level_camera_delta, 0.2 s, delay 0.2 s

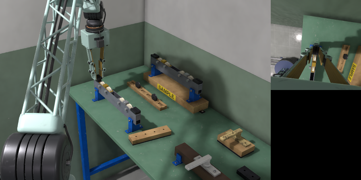R -196 848 1624, 0 100 0, 84 0 55, 28. Base. Camera 991, 0 50 86, 100 0 0

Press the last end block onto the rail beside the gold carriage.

R500513501500500500472 B500500500
